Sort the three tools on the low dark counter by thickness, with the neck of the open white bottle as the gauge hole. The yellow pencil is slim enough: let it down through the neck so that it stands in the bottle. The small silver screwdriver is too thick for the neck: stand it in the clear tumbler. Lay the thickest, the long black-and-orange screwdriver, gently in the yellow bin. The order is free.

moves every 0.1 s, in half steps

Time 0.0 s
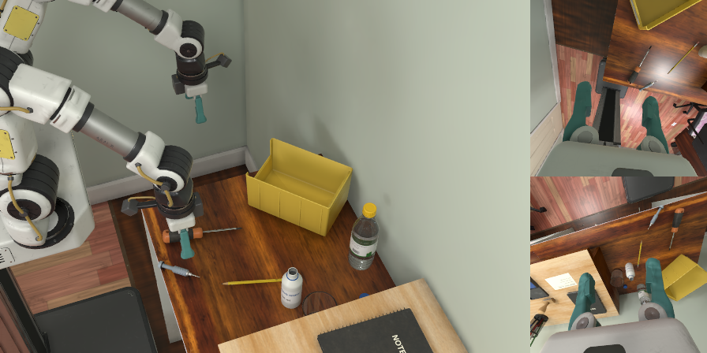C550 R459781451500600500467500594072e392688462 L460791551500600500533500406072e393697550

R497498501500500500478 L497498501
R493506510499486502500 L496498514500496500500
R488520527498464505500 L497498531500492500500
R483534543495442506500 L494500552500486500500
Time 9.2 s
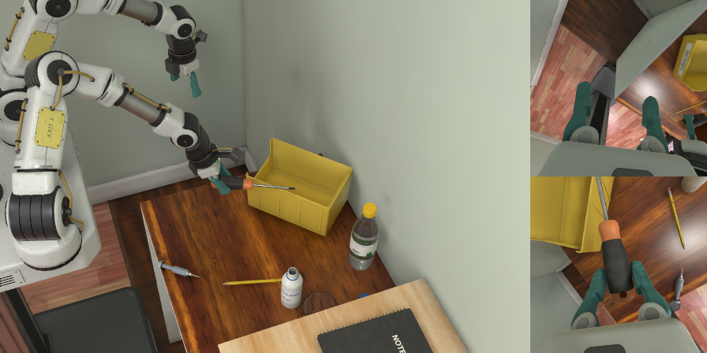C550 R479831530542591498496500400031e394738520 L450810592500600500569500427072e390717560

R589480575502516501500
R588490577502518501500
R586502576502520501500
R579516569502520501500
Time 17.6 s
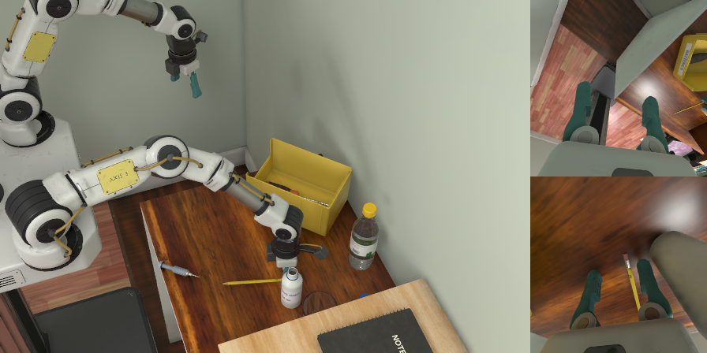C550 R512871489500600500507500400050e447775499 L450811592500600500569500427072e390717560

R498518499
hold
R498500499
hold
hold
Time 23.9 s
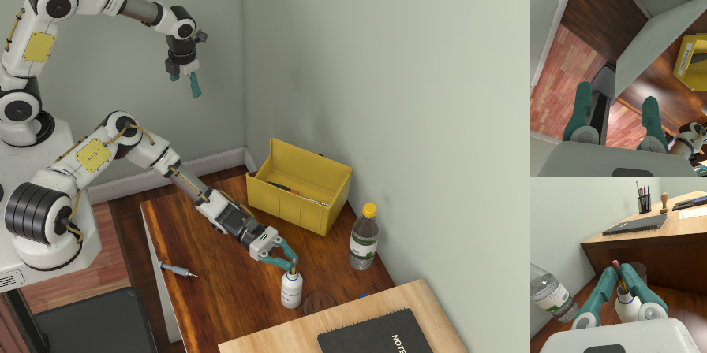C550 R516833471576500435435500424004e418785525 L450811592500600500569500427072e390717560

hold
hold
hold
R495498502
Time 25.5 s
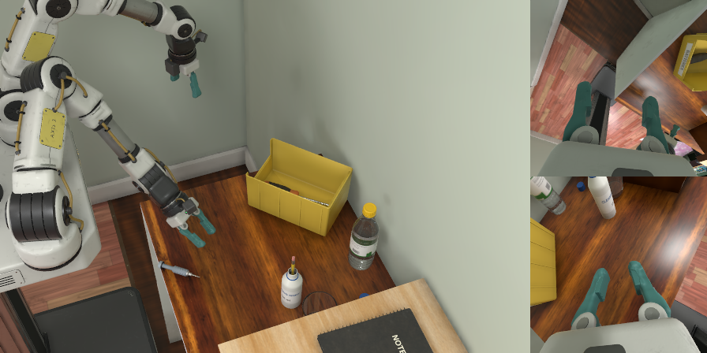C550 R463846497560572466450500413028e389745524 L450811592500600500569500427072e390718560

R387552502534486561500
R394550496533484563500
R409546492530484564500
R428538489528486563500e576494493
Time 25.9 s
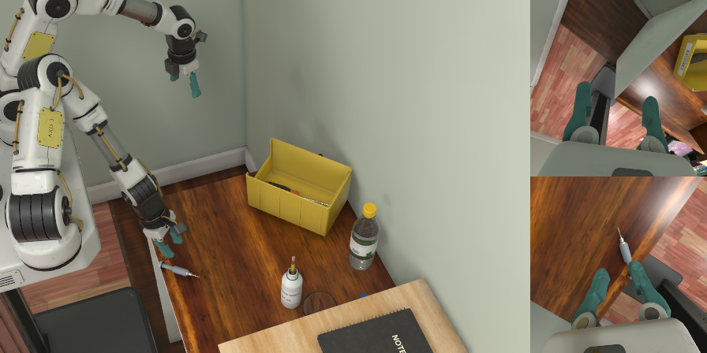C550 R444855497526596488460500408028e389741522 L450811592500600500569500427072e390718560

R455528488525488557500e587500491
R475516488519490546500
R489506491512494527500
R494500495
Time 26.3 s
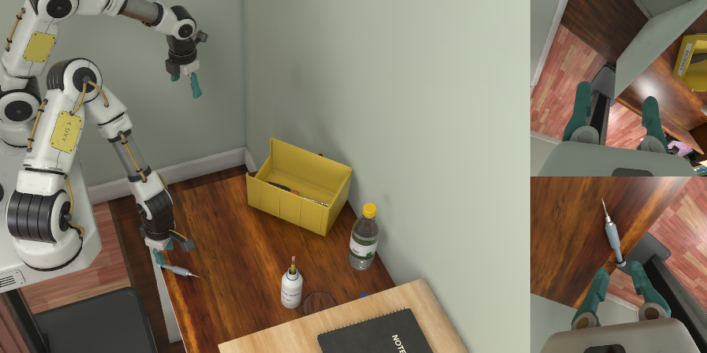C550 R439859495501600500465500406028e403741521 L450811592500600500569500427072e390717560

hold
hold
hold
R500520500
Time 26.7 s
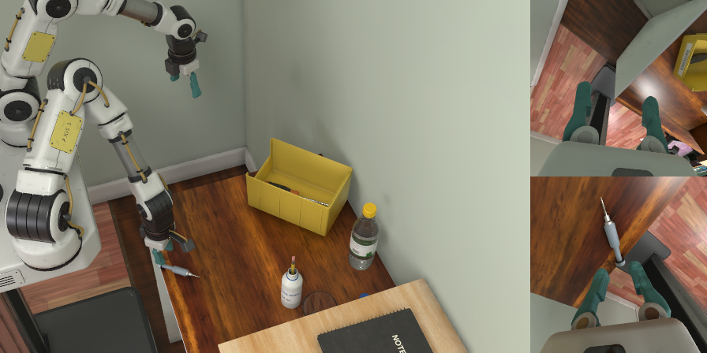C550 R439859495500600500465500406028e404741520 L450811592500600500569500427072e390717560

R500540500500502500500
R498552499
R499550497
R499544497
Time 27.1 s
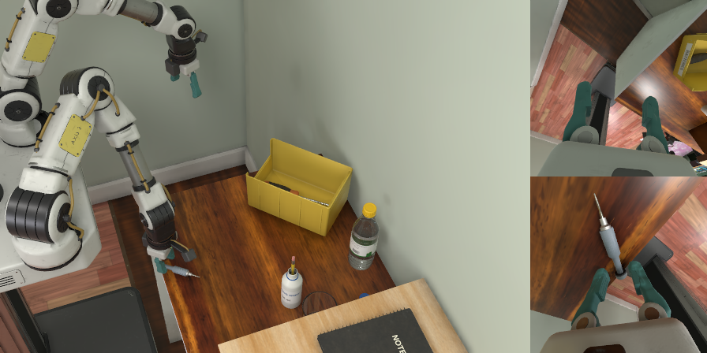C550 R439869495500600500465500406028e407750524 L450811592500600500569500427072e390717560

R499536497
R498520499
hold
hold
hold
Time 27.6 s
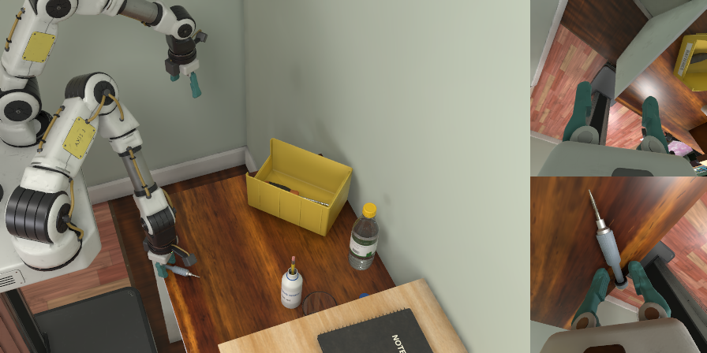C550 R439873495500600500465500406028e409755525 L450811592500600500569500427072e390717560

R499498497500500500472
hold
hold
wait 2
R498500499
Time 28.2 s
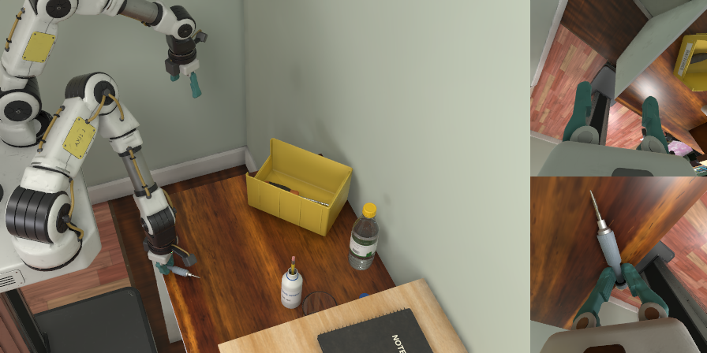C550 R439873495500600500465500406008e409755525 L450811592500600500569500427072e390717560

hold
hold
R503484497502504501500
R509460495503508503500e505464485
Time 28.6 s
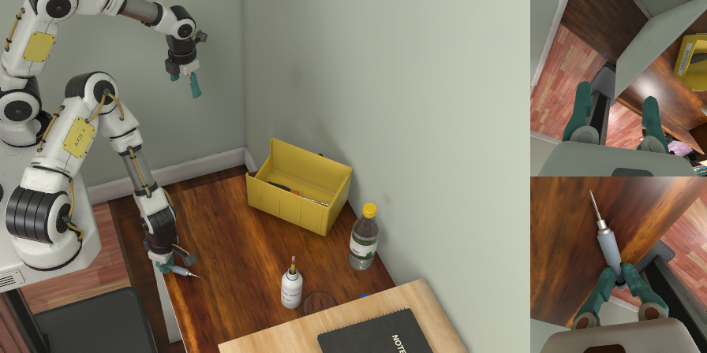C550 R440871495500600501463500407008e409754525 L450811592500600500569500427072e390717560

R525438489505524509500e520448470
R547430479510544518500e543450458
R566430471515560524500e562464451
R575434466519566526500
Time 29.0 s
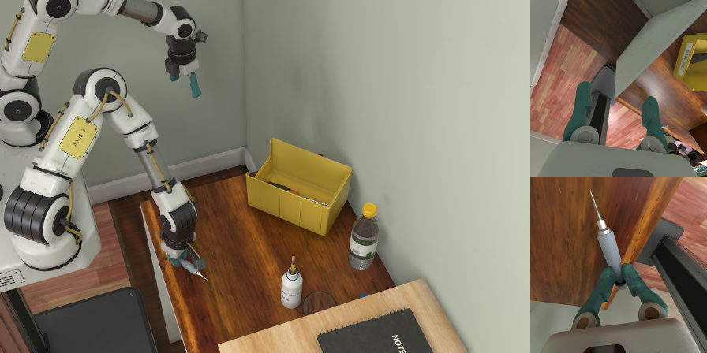C550 R450858491489599510436501423008e416745518 L450811592500600500569500427072e390717560

R579436466521568523500
R586434465524568520500
R590434462526566516500
R595434460527566512500
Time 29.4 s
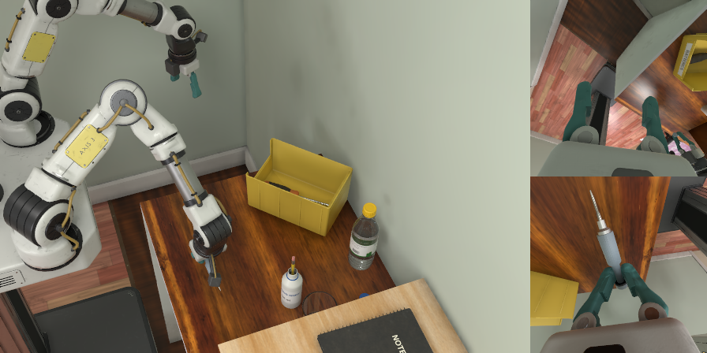C550 R467845484486594532408500461008e429743507 L450811592500600500569500427072e390717560

R600436460529564509500
R601438460529562504500
R601442460528562502500
R604444459529564498500
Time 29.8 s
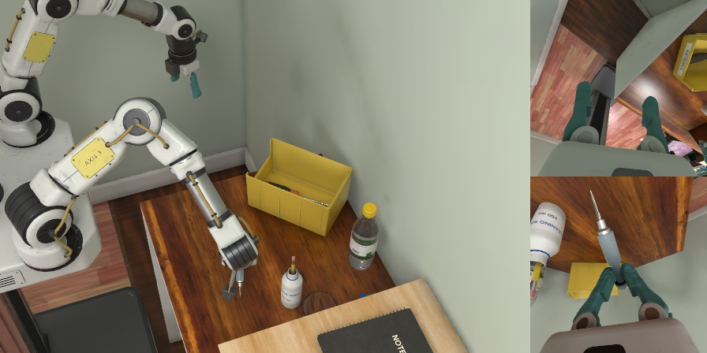C550 R488833476502585553400500504008e439742494 L450811592500600500569500427072e390717560

R605446458530564496500
R607448458530566492500
R607454458528568486500
R602460459527568484500
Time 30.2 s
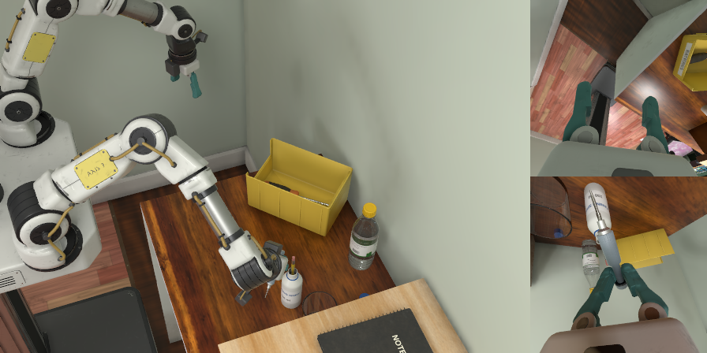C550 R509823467532572561412500547008e444743482 L450811591500600500569500427072e390717560

R597468461524570480500
R590478462523570478500
R580488464520570476500
R570498468519568473500e505512509
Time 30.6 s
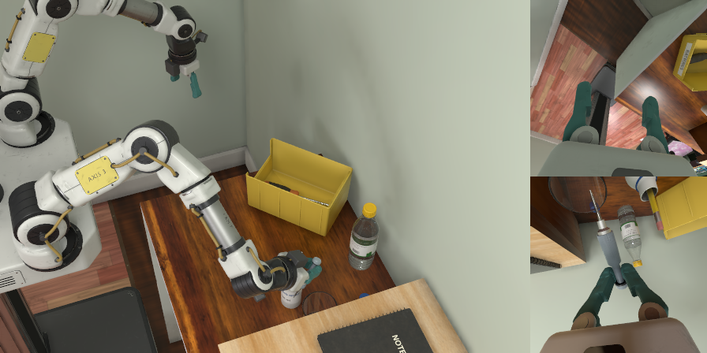C550 R527819459568555548443500582008e446743478 L450811591500600500569500427072e390717560

R555510475515568472500
R542524480511566472500
R525532483506560476500
R511532490502550481500
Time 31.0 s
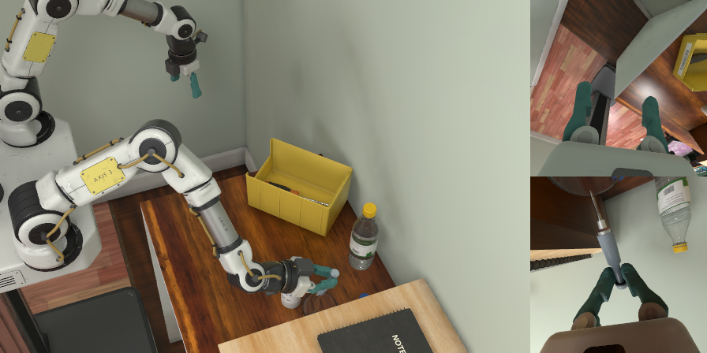C550 R536824455591538517481499598008e447747482 L450811592500600500569500427072e390717560

R501526494501534487500
R496514498501516494500
hold
hold
hold
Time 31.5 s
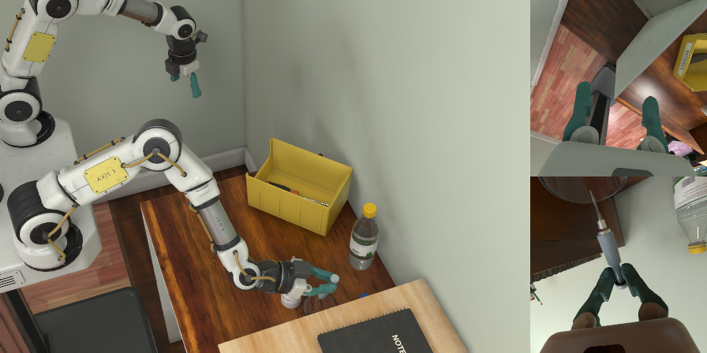C550 R536826454594534508492499600008e447751486 L450811591500600500569500427072e390717560

hold
hold
R497500503
hold
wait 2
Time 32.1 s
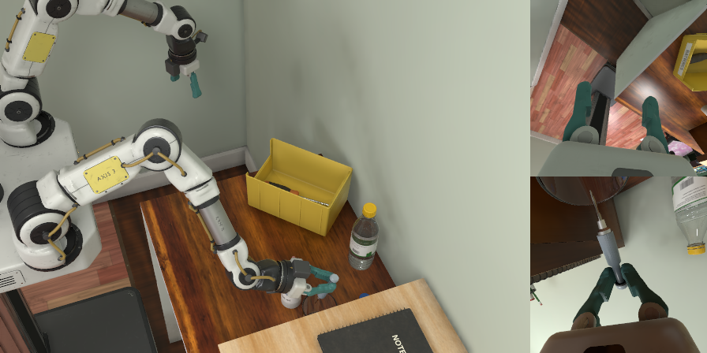C550 R536827455594534508492499600008e447751486 L450811592500600500569500427072e390717560

R492530499
R487562499
R485584500e522570505
R483584499
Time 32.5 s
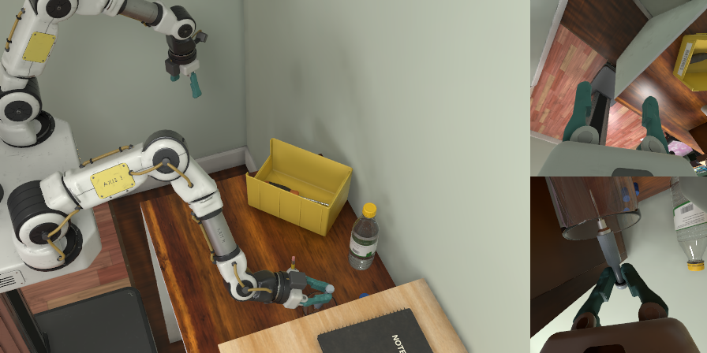C550 R534839455594534508492499600008e450759486 L450811592500600500569500427072e390717560

R485572500
R487552499
R491528500
hold
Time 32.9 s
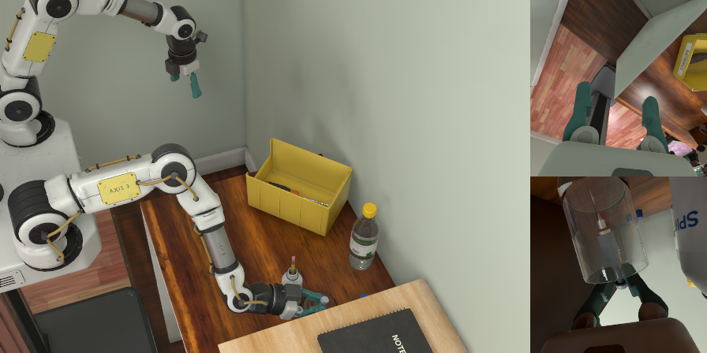C550 R532849454594534508492499600008e452768485 L450811591500600500569500427072e390717560

hold
hold
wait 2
R499496497
hold
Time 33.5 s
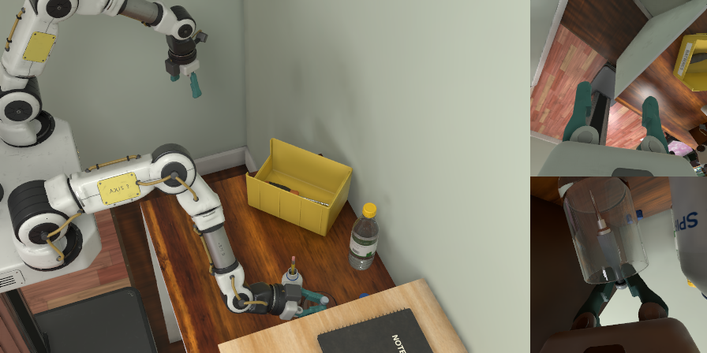C550 R532849454594534508492500600008e452768485 L450811592500600500569500427072e390717560

hold
hold
R497498501498500499520
hold
hold
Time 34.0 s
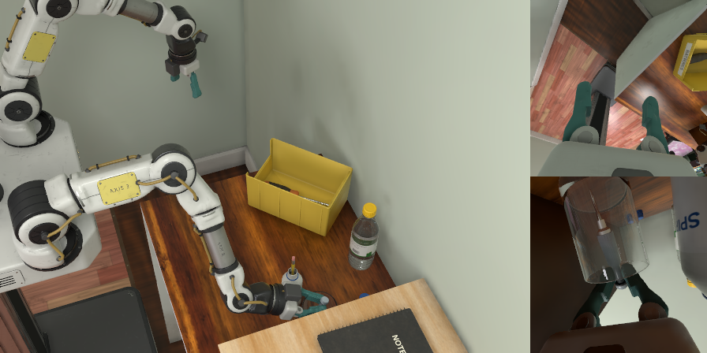C550 R532849454594534507492500600014e452768486 L450811592500600500569500427072e390717560

hold
hold
hold
R486490498
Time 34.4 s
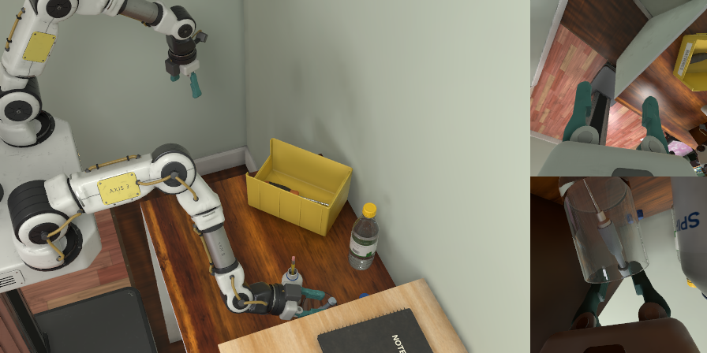C550 R532849454594534507492500600028e452768486 L450811592500600500569500427072e390717560

R464478497
R449470497
R444468497
R457476498
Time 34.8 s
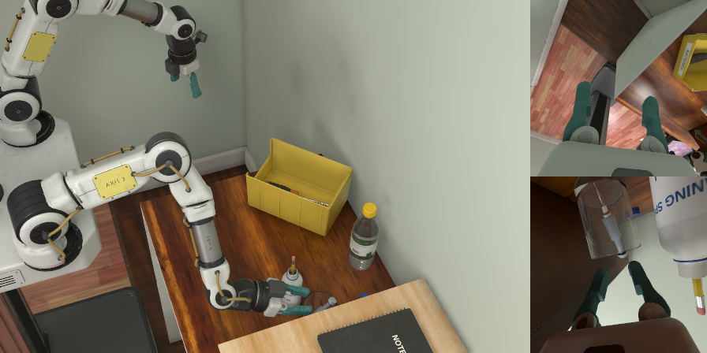C550 R522844454594534507492500600028e450762488 L450811592500600500569500427072e390717560

R478486499
hold
hold
hold
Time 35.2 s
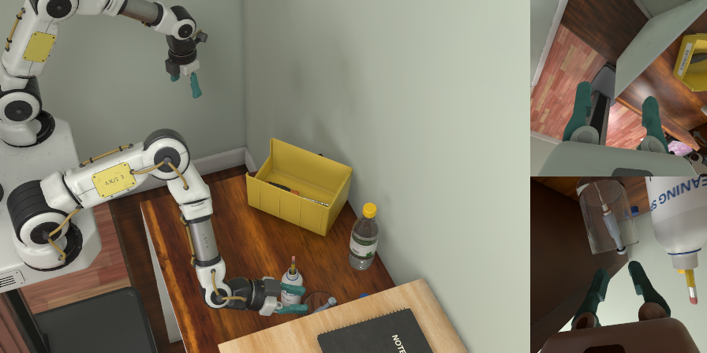C550 R521843454594534507492500600028e450760488 L450811592500600500569500427072e390717560

R476474494501500507500
R455448488500500515500
R437428484499500522500e459408508
R430424484498500523500
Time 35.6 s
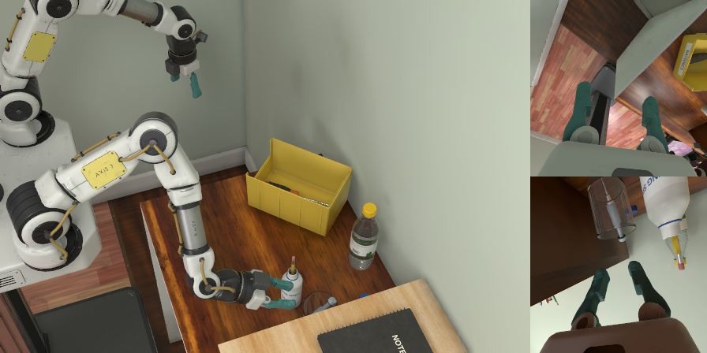C550 R512833451589544507492500600028e445749489 L450811591500600500569500427072e390717560

R437434484497500521500
R450446488499500517500
R470468493500500511500
hold
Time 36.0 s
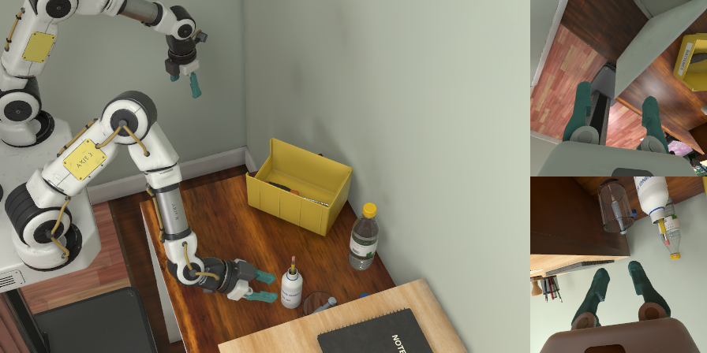C550 R503824449585553506493500600028e436734487 L450811592500600500569500427072e390717560

hold
hold
hold
hold
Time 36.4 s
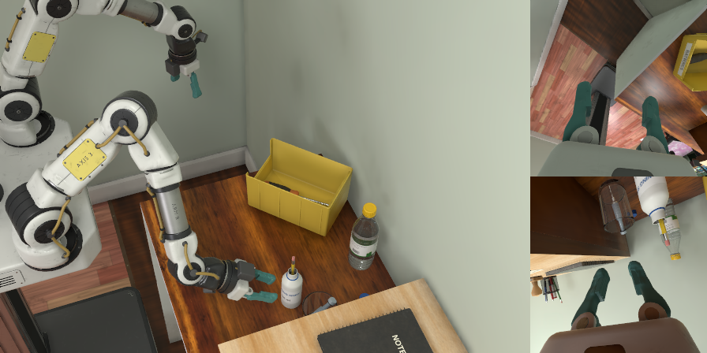C550 R504824449585553506493500600028e436734487 L450811592500600500569500427072e390717560

hold
R498498499
hold
hold
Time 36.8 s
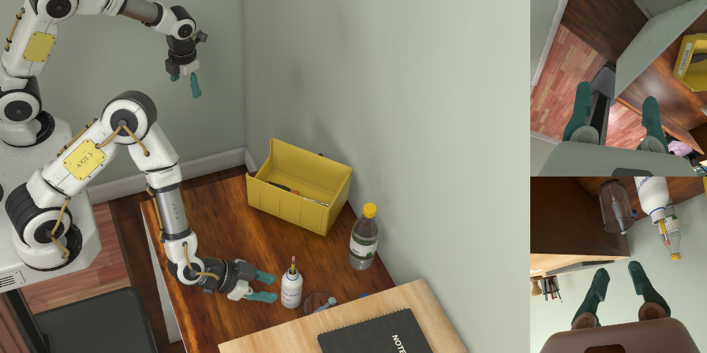C550 R504824449585553506493500600028e436734487 L450811592500600500569500427072e390717560

hold
hold
hold
hold
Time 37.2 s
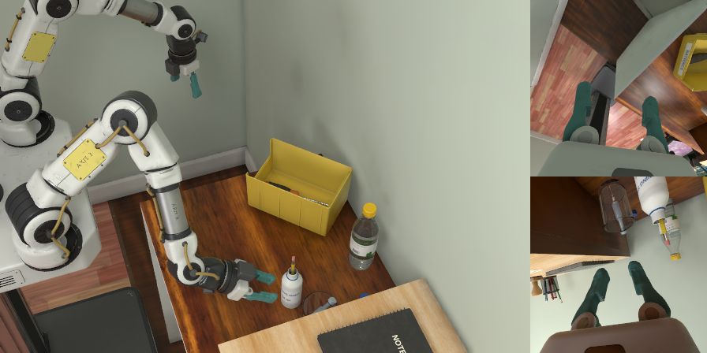C550 R504824449585553506493500600028e436734487 L450811592500600500569500427072e390717560

done
